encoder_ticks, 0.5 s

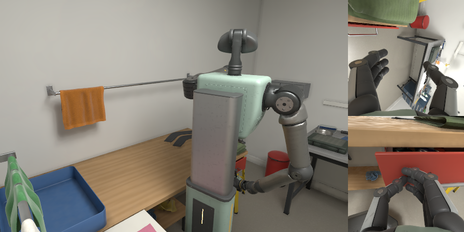R joints 9 21 -79 66 5 25 99, 313 103 695, 32 91 -28, 95 -29 12, 0, tips 0 -6 145, 23 0 143, 0 9 148, -23 4 146. L joints 103 -4 -130 135 -82 -54 46, 434 40 1000, 69 -14 -71, 70 -14 70, 79, tips 0 49 145, 23 -48 147, 0 -48 147, -23 -48 147. Torso joints 837. Base. Camera -907 -389 1550, 76 58 -30, 61 -79 1
2151,2285,1150,2795,2103,2330,3177,0,0,-6,145,23,0,143,0,9,148,-23,4,146,3223,2000,569,3581,1115,1437,2574,79,0,49,145,23,-48,147,0,-48,147,-23,-48,147,837,0,0,2048

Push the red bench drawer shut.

2162,2268,1129,2793,2118,2310,3188,0,0,-4,143,23,3,146,0,5,146,-23,5,146,3225,2002,569,3583,1114,1437,2574,79,0,49,145,23,-47,147,0,-48,147,-23,-47,147,836,0,0,2048
